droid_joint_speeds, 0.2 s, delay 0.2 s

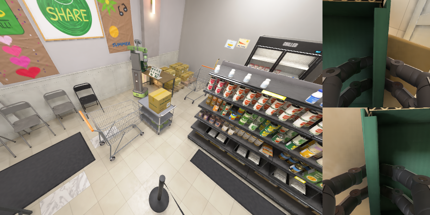R joints -33 -29 49 66 33 -104 -16, 343 -25 21, 0 0 -100, 15 99 0, 8, tips 18 -13 144, 18 11 144, -18 12 144, -18 -12 144. L joints 3 -31 45 73 33 -106 -66, 373 211 20, 0 0 -100, 12 99 0, 8, tips 18 13 145, 18 -11 145, -18 -11 143, -18 13 145. Torso joints 814. Base. Camera -2824 -1781 1438, 72 25 -64, 36 -93 5

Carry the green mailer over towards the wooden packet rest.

[0.00, 0.00, 0.00, 0.00, 0.00, 0.00, 0.00, 0.75, 0.000, -0.051, 0.010, 0.000, 0.057, 0.011, 0.000, 0.079, 0.010, 0.000, -0.058, 0.010, 0.00, 0.00, 0.00, 0.00, 0.00, 0.00, 0.00, 0.74, 0.000, 0.047, 0.005, 0.000, -0.057, 0.005, 0.000, -0.074, 0.010, 0.000, 0.051, 0.005, 0.000, 0.000, 0.000, 0.00]
